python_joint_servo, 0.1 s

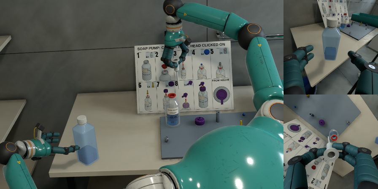R joints 147 66 -96 68 -65 105 116, 581 -260 1076, 0 -1 -100, -11 99 -1, 10, tips 0 -16 129, 12 11 131, -12 11 131. L joints 64 48 10 80 -77 89 -145, 608 229 931, 22 -90 -37, -97 -23 -1, 90, tips 0 54 145, 12 -53 147, -12 -53 146. Torso joints 356. Base. Camera -578 674 1768, 73 -48 -48, -58 -81 -7
right.servo_j([2.566, 1.155, -1.676, 1.179, -1.131, 1.829, 2.019])
right.gripper.move(0.010)
right.move_thumb(0.000, -0.016, 0.129)
right.move_index(0.012, 0.011, 0.131)
right.move_middle(-0.012, 0.011, 0.131)
left.servo_j([1.110, 0.842, 0.167, 1.400, -1.351, 1.553, -2.539])
left.gripper.move(0.090)
left.move_thumb(0.000, 0.054, 0.145)
left.move_index(0.012, -0.053, 0.147)
left.move_middle(-0.012, -0.053, 0.146)
torso.move(0.356)
base.move(0.000, 0.000, 0.000)

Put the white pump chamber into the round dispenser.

right.servo_j([2.553, 1.107, -1.673, 1.133, -1.134, 1.816, 2.018])
right.gripper.move(0.000)
right.move_thumb(0.000, -0.012, 0.127)
right.move_index(0.012, 0.007, 0.128)
right.move_middle(-0.012, 0.007, 0.129)
left.gripper.move(0.091)
left.move_thumb(0.000, 0.055, 0.146)
